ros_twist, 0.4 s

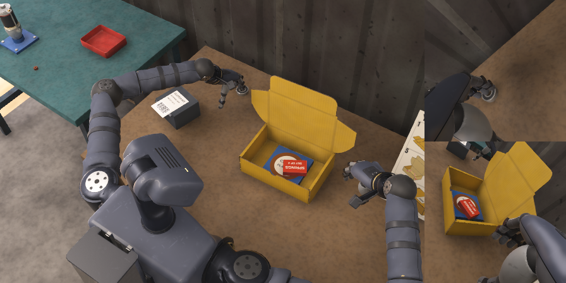R 491 -298 173, 10 15 -98, 55 81 18, 62, tips 15 8 124, 21 85 125, 4 85 125, -13 86 122, -28 88 109. L 683 252 79, -1 0 -100, -99 11 1, 96, tips 15 10 124, 21 -104 124, 4 -105 125, -13 -105 122, -28 -103 103. Base. Camera -316 -533 1370, 47 43 -77, 58 -81 -9

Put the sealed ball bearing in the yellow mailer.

right_twist: {linear: {x: 0.000, y: 0.000, z: 0.000}, angular: {x: 0.00, y: 0.00, z: 0.00}}
right_gripper: {position: 0.062}
right_thumb: {thumb_x: 0.000, thumb_y: 0.000, thumb_z: 0.000}
right_index: {index_x: 0.000, index_y: 0.000, index_z: 0.000}
right_middle: {middle_x: 0.000, middle_y: 0.000, middle_z: 0.000}
right_ring: {ring_x: 0.000, ring_y: 0.000, ring_z: 0.000}
right_little: {little_x: 0.000, little_y: 0.000, little_z: 0.000}
left_twist: {linear: {x: 0.213, y: 0.048, z: -0.008}, angular: {x: -0.01, y: 0.00, z: 0.44}}
left_gripper: {position: 0.096}
left_thumb: {thumb_x: 0.000, thumb_y: 0.000, thumb_z: 0.000}
left_index: {index_x: 0.000, index_y: 0.000, index_z: 0.000}
left_middle: {middle_x: 0.000, middle_y: 0.000, middle_z: 0.000}
left_ring: {ring_x: 0.000, ring_y: 0.000, ring_z: 0.000}
left_little: {little_x: 0.000, little_y: 0.000, little_z: 0.000}
cmd_vel: {linear: {x: 0.000, y: 0.000}, angular: {z: 0.000}}
